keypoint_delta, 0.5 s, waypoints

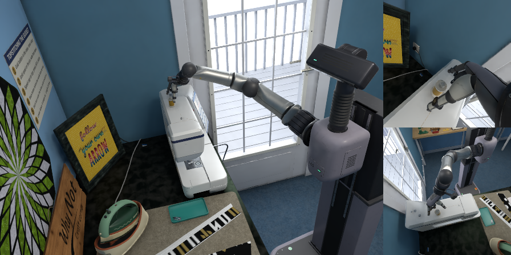R -182 749 1374, -34 93 -15, -40 0 92, 59, tips 13 -10 103, 13 87 105, 5 36 62, -8 34 55. Base. Camera 1127, -6 57 82, 99 10 0

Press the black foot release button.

R600494501484491488479491495t500500500i500501500m500500500r500500499 B500500500
